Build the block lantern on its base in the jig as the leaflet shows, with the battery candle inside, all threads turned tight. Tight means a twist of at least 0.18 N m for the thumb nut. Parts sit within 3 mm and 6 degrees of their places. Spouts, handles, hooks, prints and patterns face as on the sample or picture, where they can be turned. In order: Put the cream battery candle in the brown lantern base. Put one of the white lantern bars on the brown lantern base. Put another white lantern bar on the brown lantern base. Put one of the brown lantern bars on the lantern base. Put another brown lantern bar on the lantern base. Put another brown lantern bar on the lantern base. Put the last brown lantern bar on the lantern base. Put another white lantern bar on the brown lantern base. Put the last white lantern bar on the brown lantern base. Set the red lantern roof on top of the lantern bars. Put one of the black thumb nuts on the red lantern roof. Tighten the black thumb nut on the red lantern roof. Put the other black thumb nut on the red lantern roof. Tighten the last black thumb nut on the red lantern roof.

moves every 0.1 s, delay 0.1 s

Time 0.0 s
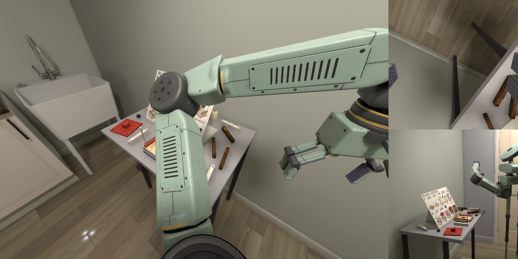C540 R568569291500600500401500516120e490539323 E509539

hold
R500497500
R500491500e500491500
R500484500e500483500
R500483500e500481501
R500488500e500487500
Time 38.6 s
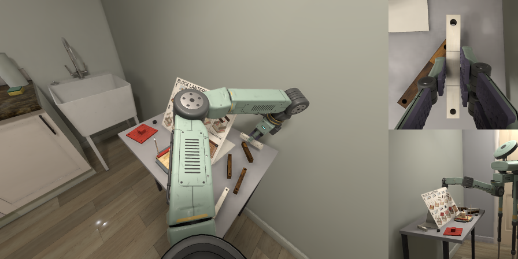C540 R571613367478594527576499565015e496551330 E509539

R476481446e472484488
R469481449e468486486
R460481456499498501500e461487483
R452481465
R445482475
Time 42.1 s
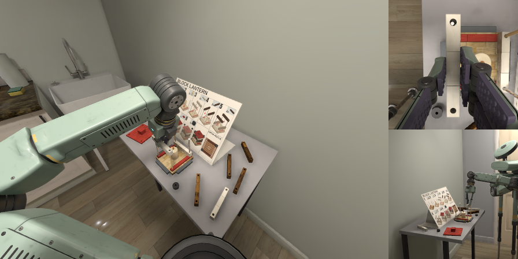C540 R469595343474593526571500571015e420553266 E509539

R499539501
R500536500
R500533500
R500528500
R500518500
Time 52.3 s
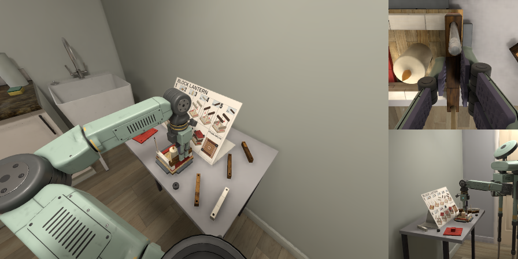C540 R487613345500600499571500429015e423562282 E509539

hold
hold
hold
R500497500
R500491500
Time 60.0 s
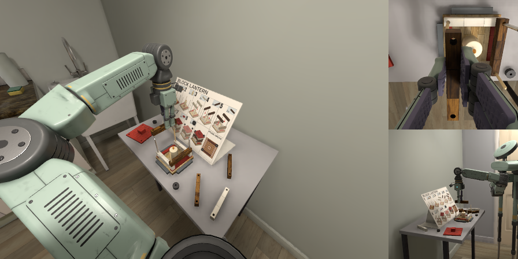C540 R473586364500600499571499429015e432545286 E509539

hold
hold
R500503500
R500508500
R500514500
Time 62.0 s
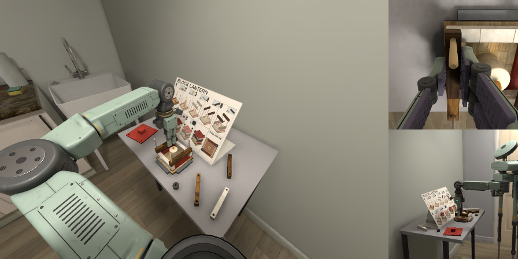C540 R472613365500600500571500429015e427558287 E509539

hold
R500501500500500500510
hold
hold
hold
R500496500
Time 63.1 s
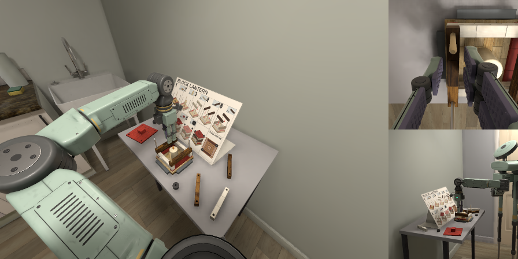C540 R472604365500600500571500429025e428554286 E509539

R526463491500522500500
R533476488500533500500
R537488486499542500500
R538495486499545500500
R538500486500545500500
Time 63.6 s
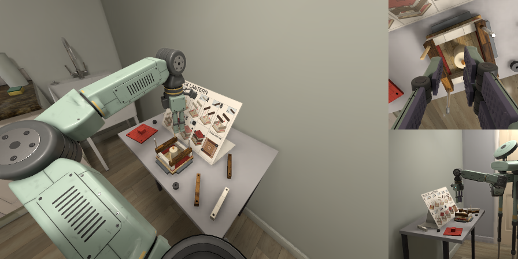C540 R485588360500600500533500406025e433549290 E509539

R539503486500546500500
R538505486500546500500
R537507486500544500500e510505516
R537508486499544500500e512498514
R537508486499545499500e513501516
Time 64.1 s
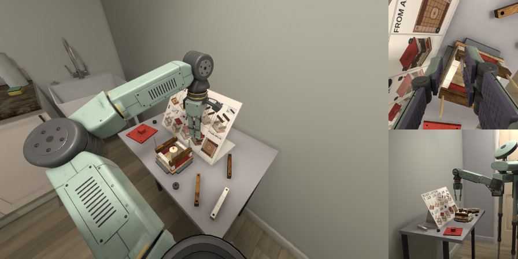C540 R505589353500600500454500411025e437553299 E509539

R537509487500545499500
R536511486500544499500e516506519
R537512486500545500500e518499517
R536512486500545500500e519502518
R536516487500540499500
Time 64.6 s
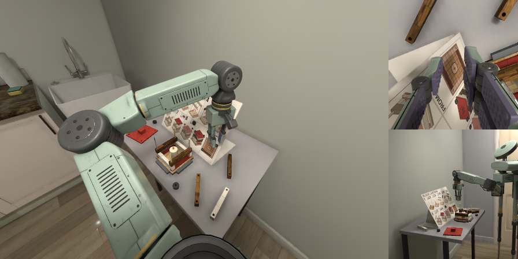C540 R524595345500600500404500472025e445554308 E509539

R535522487500532499500
R528528489500521500500
R516533494500510500500
R505532499
R500526500
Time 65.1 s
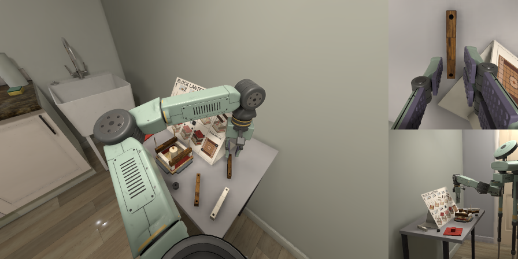C540 R540609340499600500402499522025e453562318 E509539

R499516500
hold
R500501500
hold
hold
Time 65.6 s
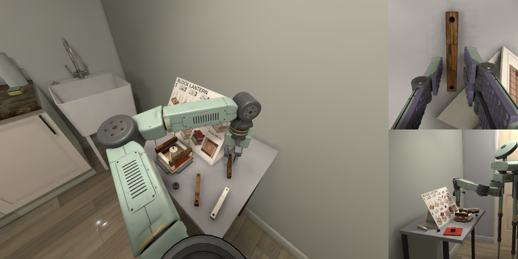C540 R539614340500600500402500521025e453565318 E509539

R500505500
R501511500
R501518499
R501522499
R500520499
R500515500
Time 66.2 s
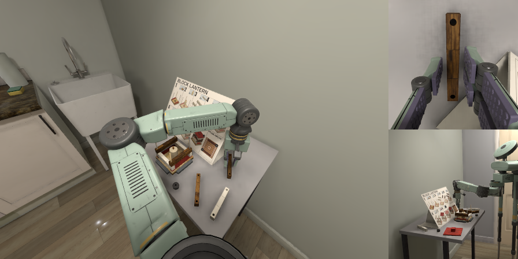C540 R540622339500600500402500521025e452569318 E509539

R500507500
hold
hold
R500500500500500500485
hold
hold
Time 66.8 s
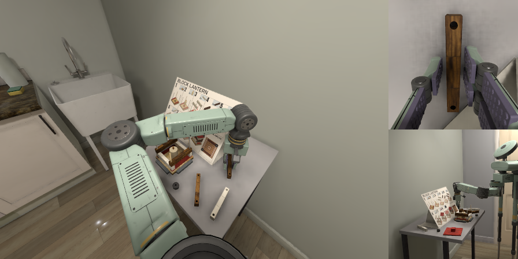C540 R540625339500600500402500521025e452570318 E509539

hold
hold
hold
R500500500499500500494
hold
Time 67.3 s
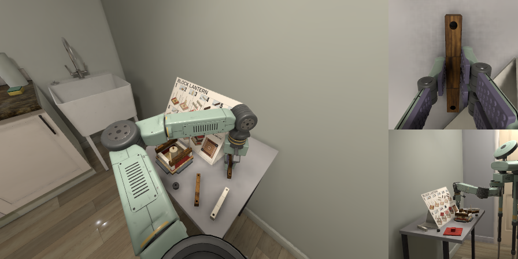C540 R540625339500600500402500521015e452570318 E509539

R500499500
R500494500
R500485500
R500470500
R500456500
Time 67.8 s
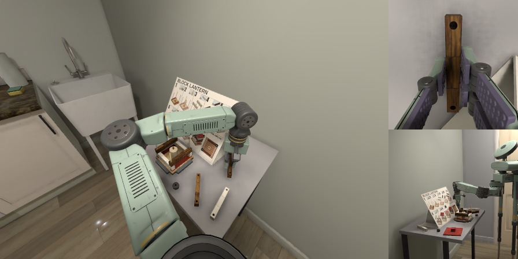C540 R540622339500600499402500521015e452568318 E509539

R500447500
R500444500
R499452499
R496464495
R485475484500497500500
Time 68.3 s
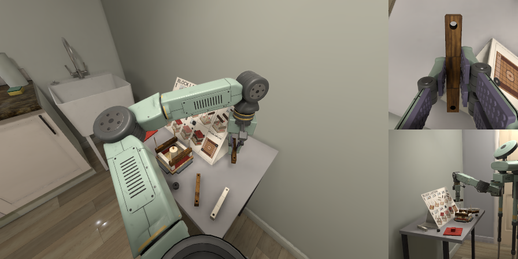C540 R539595339500600499402500521015e455555316 E509539

R472483472500492500500
R462489462500485500500
R456493457500479500500e458494456
R453496462499477501500e458496451
R451496473498478501500e461501450
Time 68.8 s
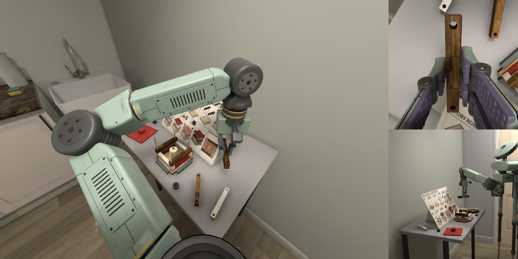C540 R525588325501600501400501502015e441552303 E509539

R452497496498478500500e470497451
R454497519499478500500e480489456
R461497540500477501500e492488476
R467497553500476501500e501491495
R472498560500475501500e508492509
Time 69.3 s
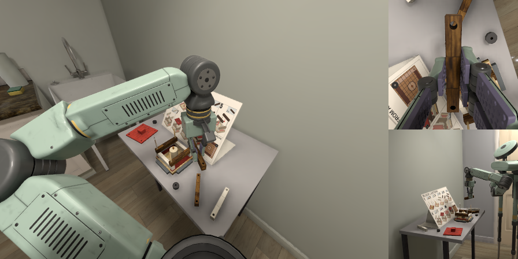C540 R501586329500600499409500460015e428549282 E509539

R475499562501476501500
R478500558502479501500
R480503552502484501500
R486505537502491501500
R492507523
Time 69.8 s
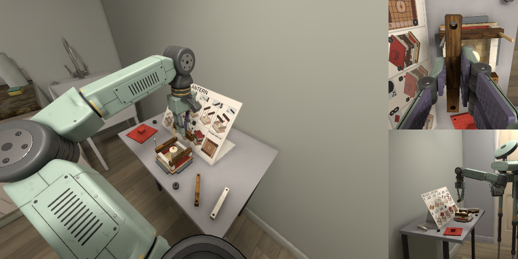C540 R490586355500600499427499432015e433547289 E509539

R497505510
R499502504500500500500
R500500501
hold
hold
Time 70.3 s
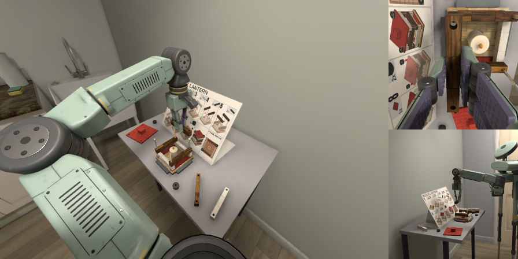C540 R487588361500600500429500429015e434548292 E509539

R500504500501500500500
R500509500
R500514500501500501500
R500517500
R500513499
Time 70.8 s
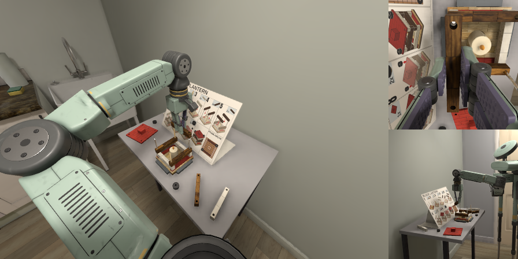C540 R487591361499600501429500429015e433550291 E509539

R499506499
R500503500
R501503501
R501508501
R500514500
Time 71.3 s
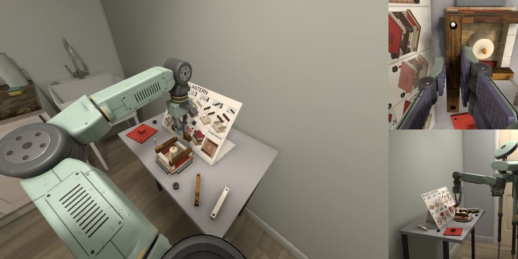C540 R487595361499600501429500429015e432551291 E509539

R500523500
R500528500
R500524500
R500516500
R500507500
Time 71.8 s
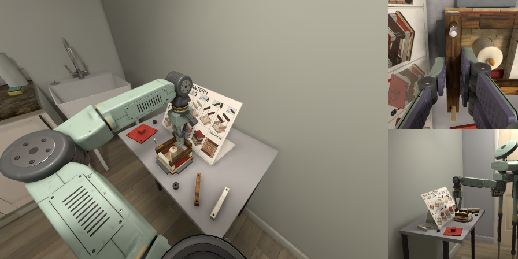C540 R487606361499600501429500429015e430556292 E509539

hold
R500502500500500500500
hold
R501502500500500500510
hold
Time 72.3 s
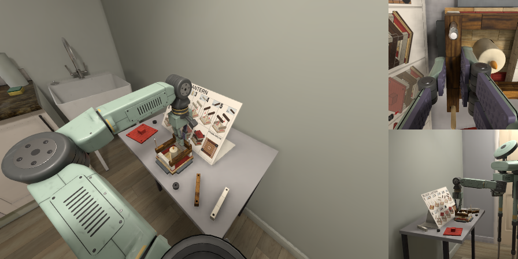C540 R487607361499600501429500429015e430557292 E509539

R500501500
hold
R500498499
R500494500
R500488500
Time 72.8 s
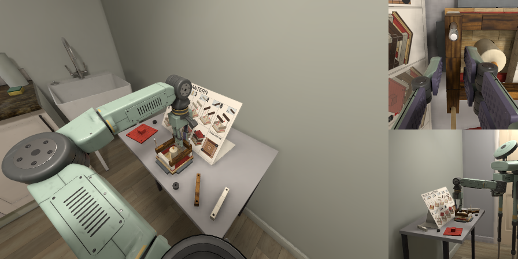C540 R487608361499600501429500429025e430558292 E509539

R500476500
R501466500
R500461500
R500462500
R500471499
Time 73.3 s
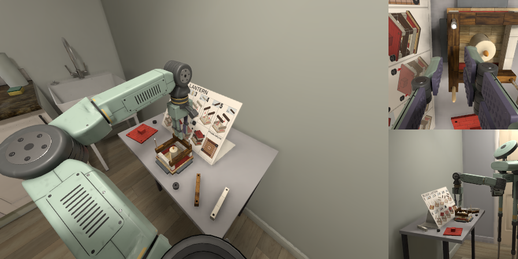C540 R487593361500600501429500429025e433550291 E509539

R500481499
R501491500
hold
hold
hold
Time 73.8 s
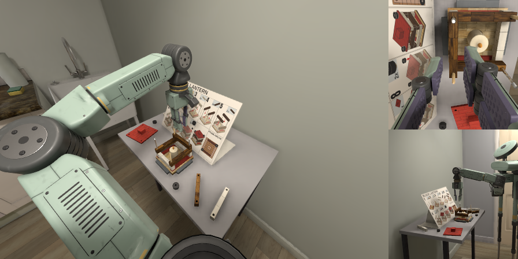C540 R488585361500600501429500429025e434548291 E509539

B500501500
B501504500
B502508500
B502512500
B503517500
R499500500 B504521500
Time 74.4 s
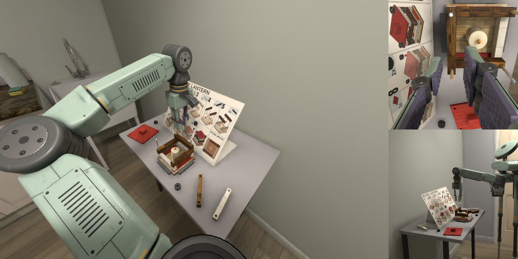C540 R488586361499600501429500429025e433548292 E509539

B505525500
B506529500
B506532500
B507535501
B507538501
